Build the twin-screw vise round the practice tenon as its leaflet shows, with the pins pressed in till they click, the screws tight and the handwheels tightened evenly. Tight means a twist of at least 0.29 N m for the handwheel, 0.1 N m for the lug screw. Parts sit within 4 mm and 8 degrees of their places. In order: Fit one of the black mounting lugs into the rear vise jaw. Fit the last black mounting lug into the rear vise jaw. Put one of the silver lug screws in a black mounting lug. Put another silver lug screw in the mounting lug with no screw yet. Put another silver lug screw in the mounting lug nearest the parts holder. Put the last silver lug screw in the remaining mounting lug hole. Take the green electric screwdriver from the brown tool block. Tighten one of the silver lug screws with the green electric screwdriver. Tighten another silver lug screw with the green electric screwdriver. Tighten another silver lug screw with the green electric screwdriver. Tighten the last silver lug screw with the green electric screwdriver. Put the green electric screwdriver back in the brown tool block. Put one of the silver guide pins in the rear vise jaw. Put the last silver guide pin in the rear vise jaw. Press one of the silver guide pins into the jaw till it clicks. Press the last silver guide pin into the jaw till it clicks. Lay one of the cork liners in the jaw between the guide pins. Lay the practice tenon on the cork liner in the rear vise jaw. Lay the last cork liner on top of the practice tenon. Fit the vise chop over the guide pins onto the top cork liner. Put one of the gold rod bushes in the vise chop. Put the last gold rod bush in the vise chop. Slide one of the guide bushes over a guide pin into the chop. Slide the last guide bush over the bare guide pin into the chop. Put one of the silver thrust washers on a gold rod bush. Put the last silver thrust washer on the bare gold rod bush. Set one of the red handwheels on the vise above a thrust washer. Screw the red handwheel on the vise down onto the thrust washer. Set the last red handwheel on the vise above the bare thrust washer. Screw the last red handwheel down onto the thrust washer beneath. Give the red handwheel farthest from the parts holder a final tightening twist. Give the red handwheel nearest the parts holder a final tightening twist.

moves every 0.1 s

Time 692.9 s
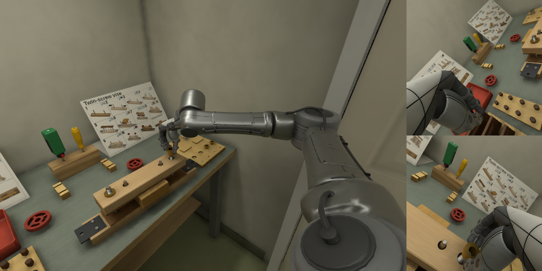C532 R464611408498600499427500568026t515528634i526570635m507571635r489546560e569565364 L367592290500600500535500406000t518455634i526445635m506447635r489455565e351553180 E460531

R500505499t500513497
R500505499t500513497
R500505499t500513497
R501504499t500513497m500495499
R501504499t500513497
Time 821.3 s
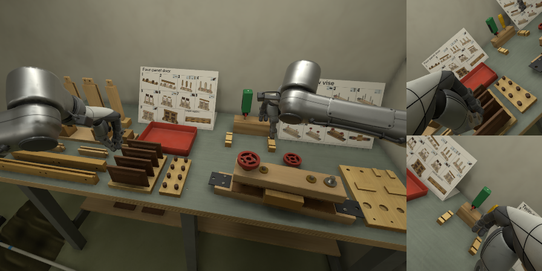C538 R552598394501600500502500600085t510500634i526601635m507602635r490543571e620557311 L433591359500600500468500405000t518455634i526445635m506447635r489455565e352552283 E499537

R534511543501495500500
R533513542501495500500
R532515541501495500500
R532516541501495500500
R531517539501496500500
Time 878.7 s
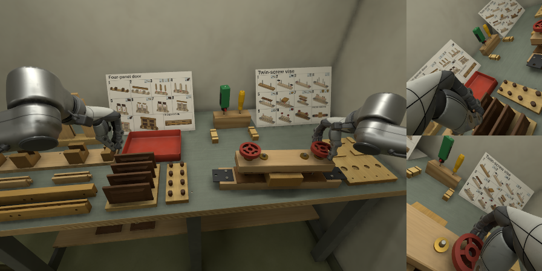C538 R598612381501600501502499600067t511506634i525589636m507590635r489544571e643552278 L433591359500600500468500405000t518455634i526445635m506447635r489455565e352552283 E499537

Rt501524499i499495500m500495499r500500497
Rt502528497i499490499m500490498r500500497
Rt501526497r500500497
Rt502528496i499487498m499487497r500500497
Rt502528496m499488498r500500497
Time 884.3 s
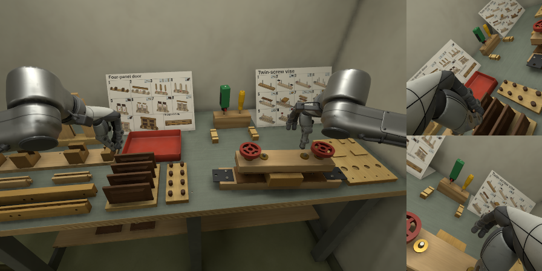C538 R568597379501600501502499600078t511504634i526598635m506598635r489543571e635554294 L433591359500600500468500405000t518455634i526445635m506447635r489455565e352552283 E499537

R453498498499481501500
R453499498500481501500
R454498498500482501500
R457499497500484501500
R462499497500485500500
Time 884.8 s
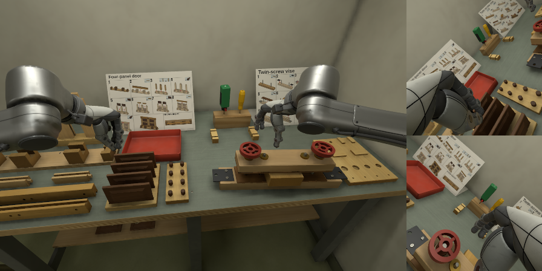C538 R545596379500600500471500596078t511504634i526598635m506598635r489543571e626556305 L433590359500600500468500405000t518455634i526445635m506447635r489455565e352551283 E499537

R471503498500488500500
R481508499500492501500
R491513498
R497515498
R500511498
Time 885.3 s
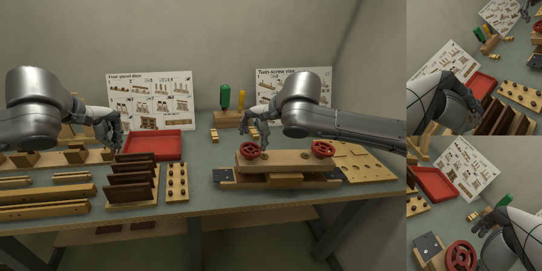C538 R536600378500600500459500591078t511504634i526598635m506598635r489543571e622560309 L433591359500600500468500405000t518455634i526445635m506447635r489455565e352551283 E499537

hold
hold
hold
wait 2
R502500500
hold
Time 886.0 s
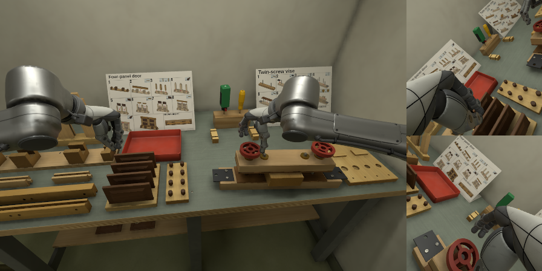C538 R536603378500600500459500591078t511504634i526598635m506598635r489543571e623561309 L433591359500600500468500405000t518455634i526445635m506447635r489455565e352551283 E499537

hold
hold
R500505499t500501500i500499500m501499501
R499512499
R499515499
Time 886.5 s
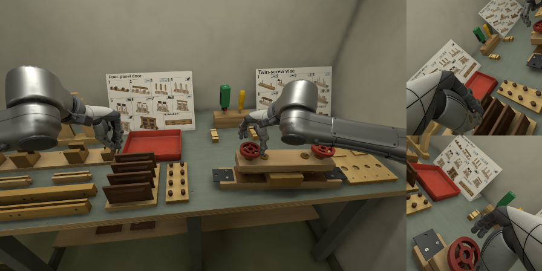C538 R536606378500600500459500591077t511504634i526598635m507598636r489543571e622563309 L433590359500600500468500405000t518455634i526445635m506447635r489455565e352551283 E499537

R500515499e499506500
R500513499e499505500
R500511499
R500506499
hold
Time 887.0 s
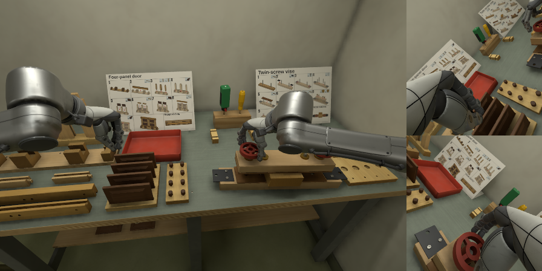C538 R536612379500600500459500591077t511504634i526598635m507597636r489543571e622566308 L433591359500600500468500405000t518455634i526445635m506447635r489455565e352552283 E499537

hold
Rt500502500i500498500m500498500
Rt501505500i500494500m500495500
Rt501508500i500491500m500492500
Rt502510500i500489500m500490500
Rt500502500i499500500m500500499
Rt500512500i499497500m499497499r500500499
Rt501522498i499492500m499493498r500500497
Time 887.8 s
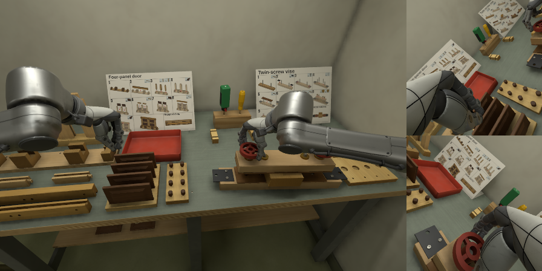C538 R536612379500600500459500591066t512509634i526591635m507591635r489543571e622566308 L433591359500600500468500405000t518455634i526445635m506447635r489455565e352552283 E499537

Rt502527497i499488499m500489498
Rt501526497r500500497
Rt502528496i499485499m500486498r500500497
Rt501528496r500500497
Rt501528496r500501497
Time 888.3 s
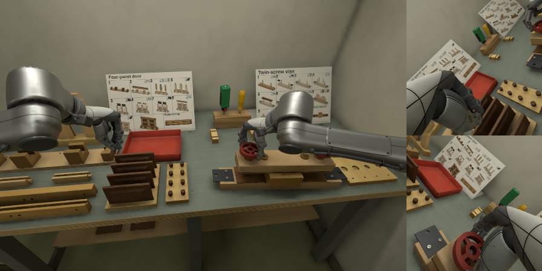C538 R536612379500600500459500591063t512510634i526589636m507589635r489543565e622566308 L433591359500600500468500405000t518455634i526445635m506447635r489455565e352552283 E499537

Rt501528496i498487499m500488498r500501497
Rt501529496r500501497
R500499499500504500500t501529496r500501497
R500499499500508500500t501529496
R500499499500510500500t501529496r500501498
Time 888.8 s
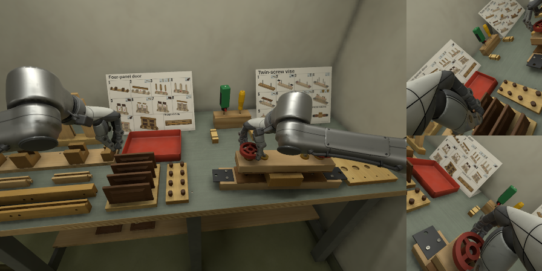C538 R536612379500600500465500594063t512510634i527589636m508590635r489545561e622566309 L433591359500600500468500405000t518455634i526445635m506447635r489455565e352552283 E499537

R500499499500510500500t501529496r500502499
R499499499500509500500t501529496
R500499499500498500500t501529496
Rt502529496
Rt502529496
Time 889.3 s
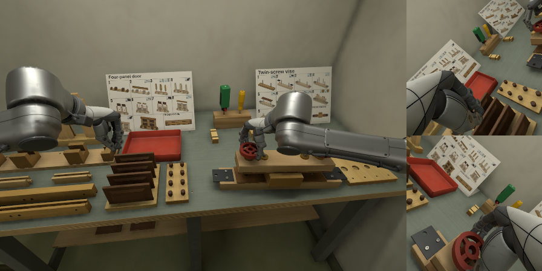C538 R536612379500600500466500594062t512510634i527590636m507589635r489547560e622567309 L433591359500600500468500405000t518455634i526445635m506447635r489455565e352552283 E499537

Rt502528496
Rt502528496
Rt502528496
R499499499500503500500t501528496
R499499499500505500500t501528496
R499499499500505500500t501528496
R499499498500506500500t501529496
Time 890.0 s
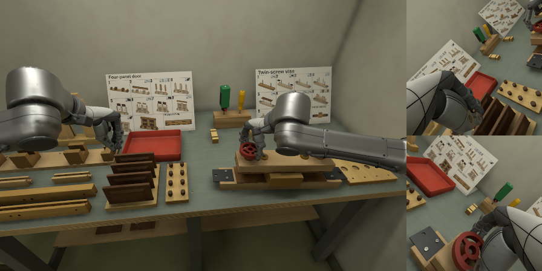C538 R536612379500600500470500595063t512510634i527589636m508589635r489547560e621567309 L433591359500600500468500405000t518455634i526445635m506447635r489455565e352552283 E499537

R499499498500506500500t502529496
R500499499500499500500t502528496i497486498
Rt502529496
Rt502528496
Rt502528496
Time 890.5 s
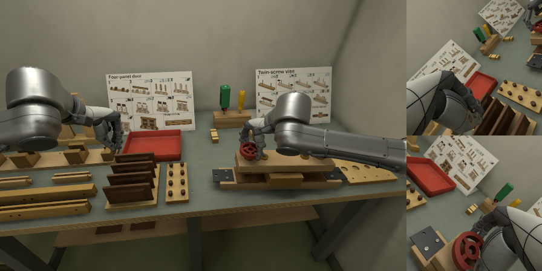C538 R536612379500600500468500595062t512510634i527589635m507589635r489547560e621567309 L433591359500600500468500405000t518455634i526445635m506447635r489455565e352552283 E499537

Rt502528496
Rt501523497i498489499m500491498
Rt500509500i499496500m500496500
Rt500499500i500501500m500501500
hold
Ri500501500m500501500
Rt500499500i500501500m500501500
Rt500498500i500503500m500503500
Rt499495500i499507500m500506500r500499503
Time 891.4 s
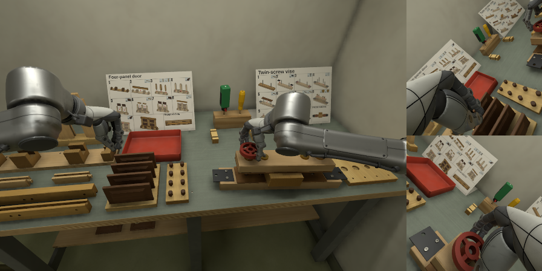C538 R536612379500600500470500595070t511507634i527593635m507593635r489547560e621567309 L433591359500600500468500405000t518455634i526445635m506447635r489455565e352552283 E499537

R500499499t499495500m500506500r500499505
Rt500497500i499504500r500499506
Ri499501500r500499506
Rt500501500m499501500r500499505
Rr500498504
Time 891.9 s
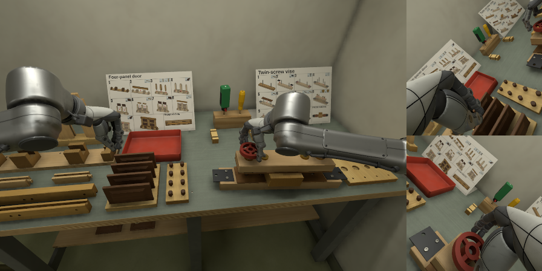C538 R536612379500600500470500595078t511503634i526598635m507598635r489545569e621567309 L433591359500600500468500405000t518455634i526445635m506447635r489455565e352552283 E499537

Rr500498503
hold
hold
R500492499
R501484499
R501476499
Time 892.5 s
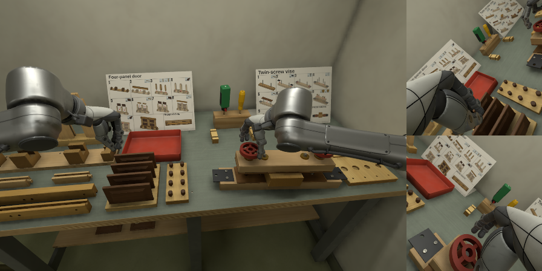C538 R536608379500600500470500595078t511504634i526598635m506598635r489543571e621566309 L433591359500600500468500405000t518455634i526445635m506447635r489455565e352552283 E499537

R501474498
R506472499
R514474499500501500500
R530482499500503500500
R545493500500504500500
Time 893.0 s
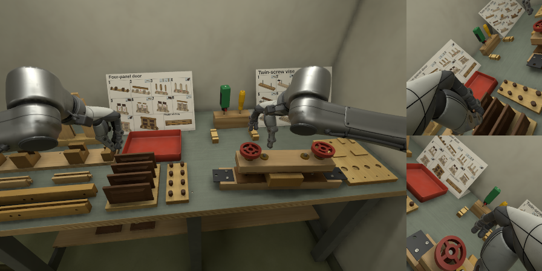C538 R542597379500600500472500596078t511504634i526598635m506598635r489543571e625558307 L433591359500600500468500405000t518455634i526445635m506447635r489455565e352552283 E499537

R554499500500504500500e527489468
R556500500500505500500e525486469
R556501500500505500500e523489469
R555502500500505500500e520491469
R554503500500505500500
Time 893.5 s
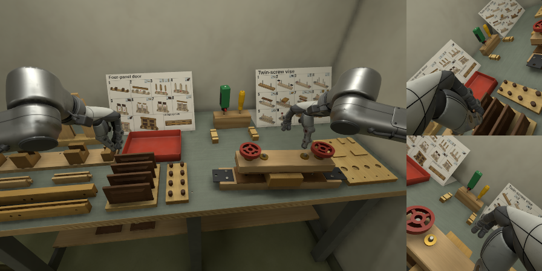C538 R572598379499600500480500598078t511504634i526598635m506598635r489543571e637552290 L433591359500600500468500405000t518455634i526445635m506447635r489455565e352551283 E499537

R552504500500505499500
R547503500500504499500
R543503500500504500500
R536504499500504500500
R529505499
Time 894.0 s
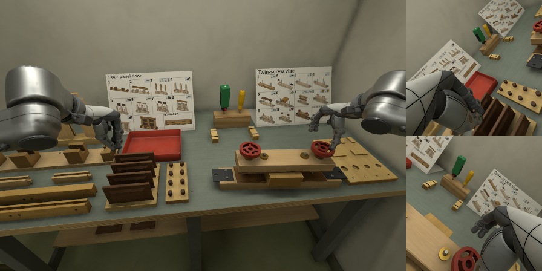C538 R594600380500600500487500599078t511504634i526598635m506598635r489543571e643548278 L433590359500600500468500405000t518455634i526445635m506447635r489455565e352551283 E499537

R518507499500502499500
R509509500
R503507499
hold
hold
hold
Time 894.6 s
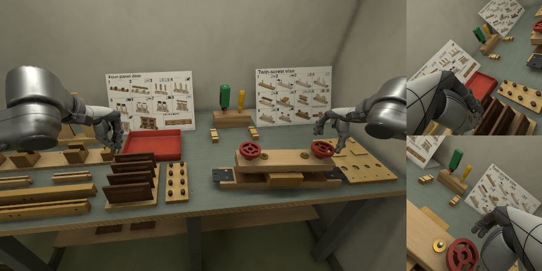C538 R598603380500600500488500599078t511504634i526598635m506598635r489543571e644548276 L433590359500600500468500405000t518455634i526445635m506447635r489455565e352551283 E499537

hold
hold
R498499499
hold
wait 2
R500505499m500499500
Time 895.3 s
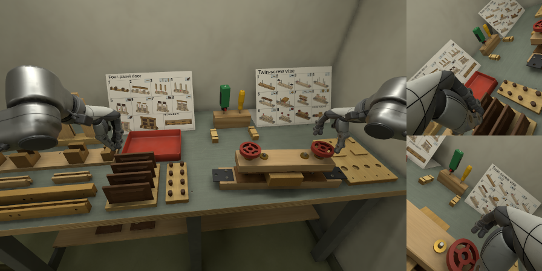C538 R598603380500600500488500599078t511504634i526598635m506598635r489543571e644548276 L433590359500600500468500405000t518455634i526445635m506447635r489455565e352551283 E499537

R500511499t500505500i500497500m500497500r500500499
R500515498t500500499i500499500m500499500r500501500
R499515498t500503500i500498500m500498500
R499514498t500498500i500501500m500501500r500500501
R499511499
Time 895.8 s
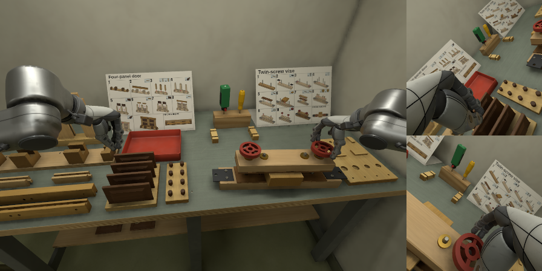C538 R598611380500600500488500599075t511506634i526597635m506597635r489544572e644552277 L433590359500600500468500405000t518455634i526445635m506447635r489455565e352551283 E499537

R500506499
hold
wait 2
Rt500503500i500497500m500497500
Rt501506500i500493500m500493500
Rt502509500i500490500m500490500
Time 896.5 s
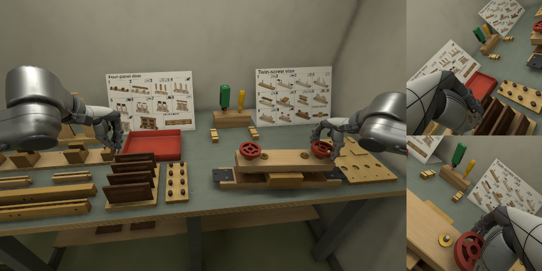C538 R598612380500600500488500599071t511507634i526594635m506594635r489543572e644553277 L433590359500600500468500405000t518455634i526445635m506447635r489455565e352551283 E499537

Rt502511500i500489500m500489500
Rt500505500i500499500m500498499r500500499
Rt500515499i499495500m500494499r500500497
Rt501525497i499490499m500490497
Rt501525497m500488498r500500497
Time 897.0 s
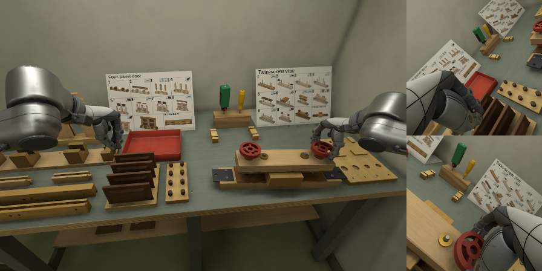C538 R598612380500600500488500599063t512511634i526591635m506592635r489543569e644553277 L433590359500600500468500405000t518455634i526445635m506447635r489455565e352551283 E499537

Rt502527496i499485499m500485497r500500497
Rt502527496r500500497
Rt502527496r500500497
Rt502527496r500501497
Rt502527496r500501497
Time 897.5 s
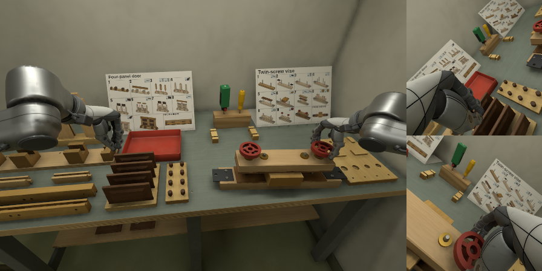C538 R598612380500600500488500599063t512511634i526590636m507591635r489544564e644553277 L433590359500600500468500405000t518455634i526445635m506447635r489455565e352551283 E499537

R499498499500503500500t502527496r500501497
R500498500501507500500t502527496r500501497
R500498500501509500500t502527496
R499498500500510500500t502528496r500501498
R499498500500510500500t502528496r500501499
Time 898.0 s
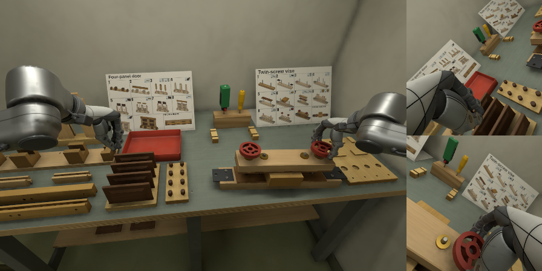C538 R598612380500600500499500600063t512510634i528589636m507590635r489546561e643554277 L433590359500600500468500405000t518455634i526445635m506447635r489455565e352551283 E499537

R499498500500508500500t502528496i496487499
R498498499500506500500t502528496m499487498r500501500e498500505
R498498499500506500500t503528496
R498498499501506500500t503528496
R499498499500506500500t503529496
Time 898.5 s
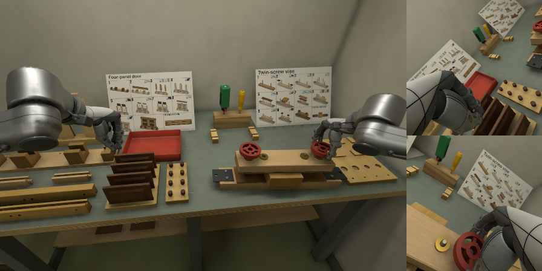C538 R598612380500600500506500600063t512510634i528589636m507591635r489547560e643554278 L433591359500600500468500405000t518455634i526445635m506447635r489455565e352552283 E499537

R500498500500507500500t503529496
R500498500500509500500t503528496
R500498499500511500500t503529496
R501499499500511500500t503528496
R502499499500510500500t503528495m499486497
